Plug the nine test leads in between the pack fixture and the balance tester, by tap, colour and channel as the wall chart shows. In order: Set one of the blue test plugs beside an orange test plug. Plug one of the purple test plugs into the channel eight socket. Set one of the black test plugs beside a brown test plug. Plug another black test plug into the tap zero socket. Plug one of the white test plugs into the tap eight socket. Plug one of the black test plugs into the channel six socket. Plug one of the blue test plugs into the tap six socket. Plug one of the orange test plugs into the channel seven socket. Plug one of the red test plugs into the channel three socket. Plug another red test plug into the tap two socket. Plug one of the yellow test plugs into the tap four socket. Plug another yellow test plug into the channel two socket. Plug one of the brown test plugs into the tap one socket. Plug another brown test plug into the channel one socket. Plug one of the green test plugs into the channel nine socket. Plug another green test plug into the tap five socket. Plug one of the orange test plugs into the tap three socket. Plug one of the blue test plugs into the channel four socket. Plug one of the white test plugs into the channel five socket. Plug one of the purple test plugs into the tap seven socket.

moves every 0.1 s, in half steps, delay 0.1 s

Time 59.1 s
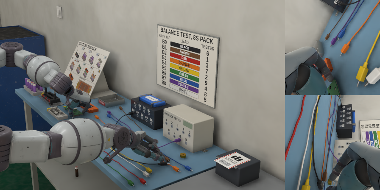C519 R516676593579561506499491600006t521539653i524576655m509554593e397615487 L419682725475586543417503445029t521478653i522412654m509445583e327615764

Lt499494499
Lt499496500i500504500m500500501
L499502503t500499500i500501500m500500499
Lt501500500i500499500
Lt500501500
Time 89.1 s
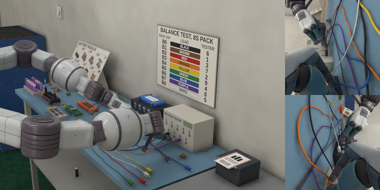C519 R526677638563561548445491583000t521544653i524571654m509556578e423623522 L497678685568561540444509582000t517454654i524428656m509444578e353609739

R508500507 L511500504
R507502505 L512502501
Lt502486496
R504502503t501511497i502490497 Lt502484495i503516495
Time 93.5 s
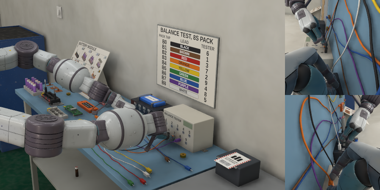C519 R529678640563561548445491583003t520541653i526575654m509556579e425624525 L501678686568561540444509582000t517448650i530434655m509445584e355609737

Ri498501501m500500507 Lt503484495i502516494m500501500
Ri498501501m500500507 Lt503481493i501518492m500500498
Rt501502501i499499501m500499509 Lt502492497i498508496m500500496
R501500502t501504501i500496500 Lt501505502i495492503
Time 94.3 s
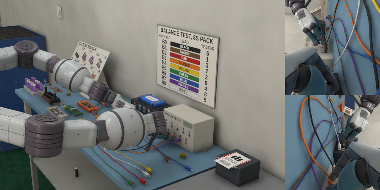C519 R529678640563561548445491583000t521544654i524572655m509554593e425624525 L501678686568561540444509582000t514441647i529442653m509445581e355609737

Rt502521492i503480492m500499496 Lt503508503i501492503
R500498500t503523491i504478491m500499496 Lm500500503
Rt503522492m500500496 Lt502506502
R501498502m500500496 Lt501499499i501503499
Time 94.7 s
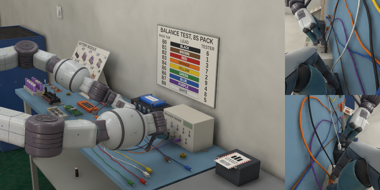C519 R529678640563561548445491583000t521546653i524572655m509554588e425624525 L501678686568561540444509582000t516448650i530434656m509445585e355609737

R504500503m500500496 Lt502489496i501512495
R504500504m500500496 Lt504482493i501518491m500500498
R507500505 Lt503486496i500513494m500500496
R510502506m500500496 Lt502498500i496499500
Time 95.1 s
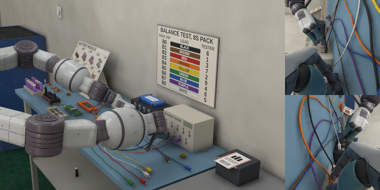C519 R529678640563561548445491583000t522545653i524571655m509554583e425624526 L501678686568561540444509582000t518436646i533447650m509445583e355609737

R513502507500500500500 Lt501510504i496489505m500500496
R515502508 Lt501512504i496488505
R515502508t501522492m500501498 Lt502510504m501500500
R515504508 Lt503509503m500500503
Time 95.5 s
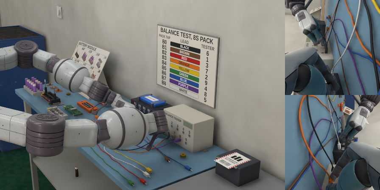C519 R530678641562562548445491583000t523545653i525571654m509554580e426624527 L501678686568561540444509582000t514442648i529439654m509445580e355609737

R513504507 Lt503509503m500500504
Lm500500504
R510502506 Lt501498499i501503499
R506500504 Lt503488496i502512495
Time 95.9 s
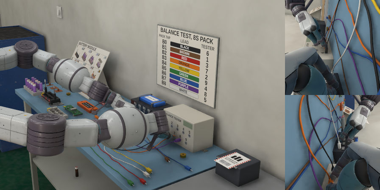C519 R530678641562562548445491583000t523545653i525571654m509555579e426624528 L501678686568561540444509582000t517449650i530435656m509445584e355609737

R504500503 Lt503481493i502518492m500500498
R500498500 Lt503486495i501514494m500500496
R498498501 Lt502497500i496501500
R498498501 Lt500510504i495489505m500500496
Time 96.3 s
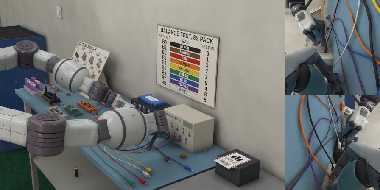C519 R530678641563562548445491583000t522545653i524571654m509555579e426624527 L501678686568561540444509582000t517438647i533444653m509445581e355609737

R497498499 Lt500511504i495488504m500499497
Lm500500501
Li500493502m500501504
Lt503508502
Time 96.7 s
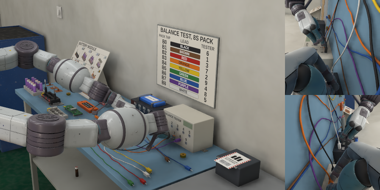C519 R530678641563561548445491583000t522545653i524571654m509555579e426624526 L501679686568561540444509582000t515445649i529436655m509445581e355609737

Lt502504501m500500503
L500500500t501503501i501499501m500500503
Lt501506501i500495501m500500505
L500502500t502511502i499491501m499500507
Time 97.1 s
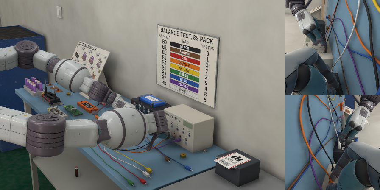C519 R530678641563561548445491583000t522545653i524571655m509555579e426624526 L501679686568561540444509582000t517451650i530432656m509445586e355609736

Lt502511502i498490501m499500507
L496500496i498493500
L491496491500502500500t501503501i498497499
L488496490i498499499
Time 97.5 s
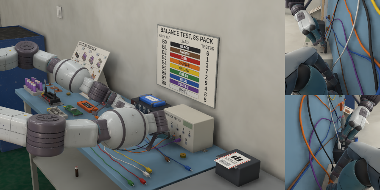C519 R530678641563561548445491583000t522545653i524571655m509555579e426624526 L500679685568561540444509583006t519461652i527423656m508445593e354609737

L494496496500502500500t502500500i498500499
Li497500499
hold
L499500498t501499501
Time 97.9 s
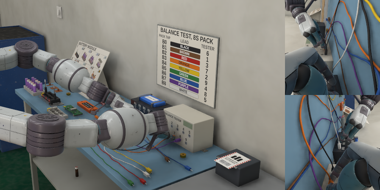C519 R530678641563561548445491583000t521545653i524571655m509555579e426624526 L500678685569561539445509583006t521461652i524423655m508445593e354609737

Rt501511496i502489496
Rt500499500i500499500
Ri500501500
hold
Rt500500499i500501500
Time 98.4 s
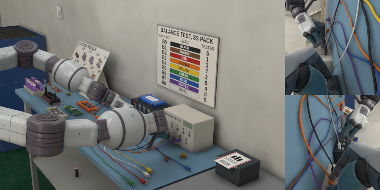C519 R530678640563561548445491583001t521542653i524573655m509555579e426624526 L500678685569561539445509583005t521460653i524423655m508445593e354609737

hold
Rt500498500i499503500
Rt500497500i499503499
Rt500498500i500502499
Rm500501504
Ri500500501m500499505
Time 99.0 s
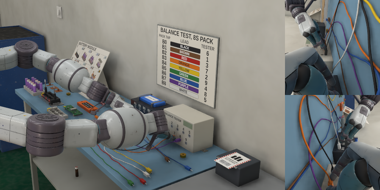C519 R530677640563561548445491583005t521540653i524576654m509555580e426624526 L500678685569561539445509583005t521460653i524423655m508445593e354609737

Rm500497506
R496494497m500499508
R491484491 L497498504500504500500
R482466478 L495494507500508500500
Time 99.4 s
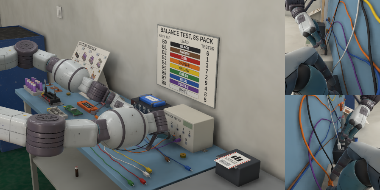C519 R529676640563561548445491583004t521540653i524576655m509553589e425623525 L499678685569561538446509584005t521460653i524423655m508445593e354608737

R471446459i500501500m500500503 L490490512500512500500
R465436439m500500503 L488488513500516500500
R466438428 L487490515500516500500
R472444422 L490492516500516500500
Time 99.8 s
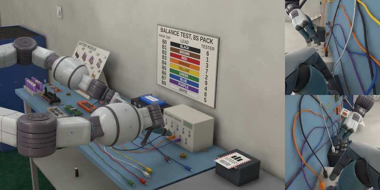C519 R523665630563561548445492583005t521540653i524577655m509554592e418618512 L498677687572561532454509588005t521460653i524423655m508445593e352602739

R478450419 L490494516498516501500
R483454417 L490492516498516501500
R485458411 L489492514500516500500
R486460409501500502500 L491492513500516500500
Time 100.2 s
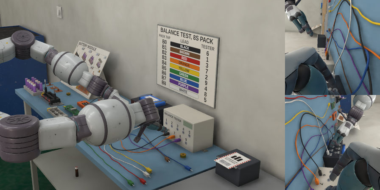C519 R519655613563561548445492583005t521540653i524577655m509554593e409615500 L496675690576561523464509593005t521460653i524423655m508445593e350594739

R488466408 L491494513501516502500
R489470407 L492494515501516502500
R493476405 L492496515500516500500
R495484409 L491498513498514501500
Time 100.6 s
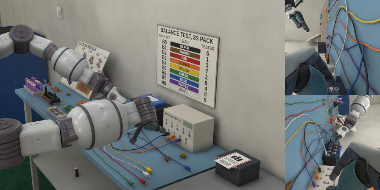C519 R516647593563561548445491583005t521540653i524577655m509554593e401615491 L494673692578561514476509597005t521460653i524423655m508445593e350589738

R497498419 L491500513499512503500e497492499
R501512439 L492502511501510502500e497500504
R506520468499500503500 L495506507e494508510
R504518489 L498506505
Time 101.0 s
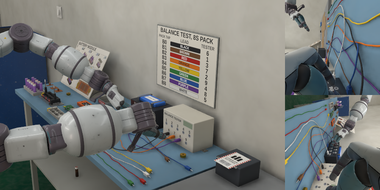C519 R515647578563561548445491583005t521540653i524577655m509554593e397616487 L492674695579561508484508598005t521460653i524423655m508445593e349589739

R502508499
hold
hold
hold
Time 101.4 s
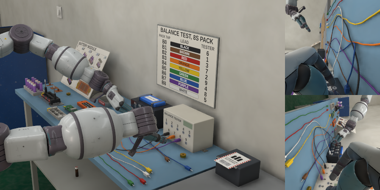C519 R516649577562562548445491583005t521540653i524577655m509554593e397615488 L492674695578562508484508598005t521460653i524423655m508445593e349589739

L499502498500490500500
L500504496500482500500
L501506493500478500500
L503504492500478500500
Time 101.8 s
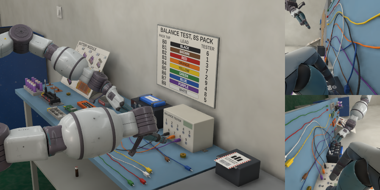C519 R516649577562562548445491583005t521540653i524577655m509554593e397615488 L492675695577562514475509597005t521460653i524423655m508445593e348591741

L503504492500478500500
L502504495500478500500
L502504495499478498500
L502504495501480497500
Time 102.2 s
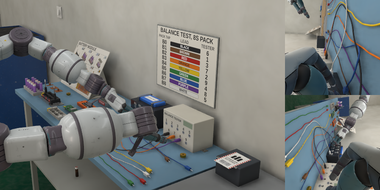C519 R516649577562562548445491583005t521540653i524577655m509554593e397615488 L492675694574562527460509591005t521460653i524423655m508445593e347597744

L500510496502488499500
L499512498
L500520500
L500526500
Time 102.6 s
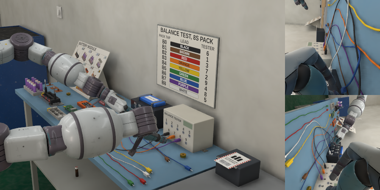C519 R516649577562562548445491583005t521540653i524577655m509554593e397615488 L492678693572561532453508588005t521460653i524423655m508445593e347602745

L500524500
L500518500
L500518500t501500500
L502516499
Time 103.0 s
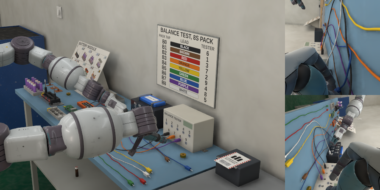C519 R516649577563562548445491583005t521540653i524577655m509554593e397615488 L492683694572561532453508588006t521460654i524423655m508445593e347607745

hold
hold
hold
Lt502496500i500503500
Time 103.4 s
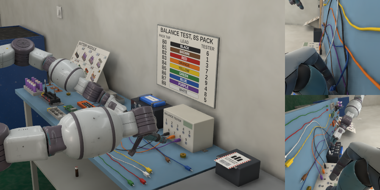C519 R516649577563562548445491583005t521540653i524577655m509554593e397615488 L492683693572561532453508588006t520460653i524423655m508445593e347608745

Lt502494500i500504500
Li500505500
Lt502495499i500504499
Lt503486496i502513496m500500497
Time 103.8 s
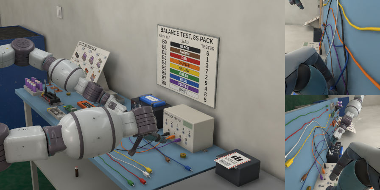C519 R516649577563562548445491583005t521540653i524577655m509554593e397615488 L492683693572561532453508588002t520458654i524426655m508445593e347608745

Lt504479493i504520493m501501496
L500504500t504477492i504521492
Lm500500496
L496500497m500500496
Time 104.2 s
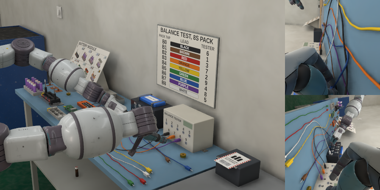C519 R516649577563562548445491583005t521540653i524577655m509554593e397615488 L492683693572561532453509588000t521454653i525428655m509446588e347608746

L489490492m500500496
L477472476500498500500m500500496
R500500500 L464448455500496500500t502485495i501515495m500500496
L469448442500494500500t501491497i500509497m500500496
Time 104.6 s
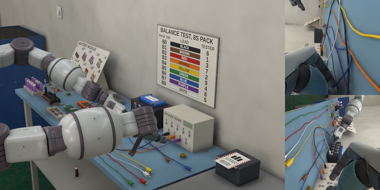C519 R516649577562562548445491583005t521540653i524577655m509554593e397615488 L488678688572561533452509587000t521454653i525428655m509446583e345606748

L493470436500488500500t502490497i501510497m500500497
L524502454501486502500t502487496i502513496m500499497
L550522488t502489497i502511497
L553524516500496500500t501490497i501509497m500499499
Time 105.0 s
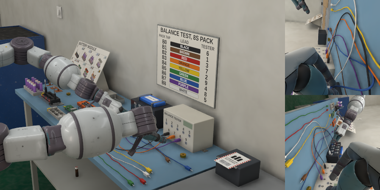C519 R516649577563562548445491583005t521540653i524577655m509554593e397615488 L489675680569561538446508584000t521455653i524428655m509445579e350607742

L537516520t502488496i502511496
L519506511t502486495i502514495
Lt502487496i502512496
Lt501490497i501509497
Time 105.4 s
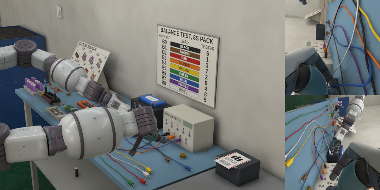C519 R516649577563562548445491583005t521540653i524577655m509554593e397615488 L496678683569561539445509583000t521455653i524428655m509445579e353608739

L501500502
hold
hold
L493488495
